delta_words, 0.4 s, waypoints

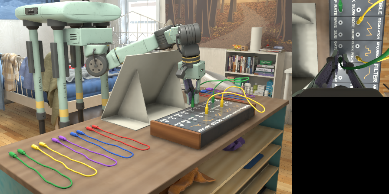R 180 271 1052, 13 98 18, 75 2 -66, 11. Base. Camera 368, 0 24 97, 100 0 0

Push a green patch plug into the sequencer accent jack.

R down 13 tipaway 0 close 5 B500500500
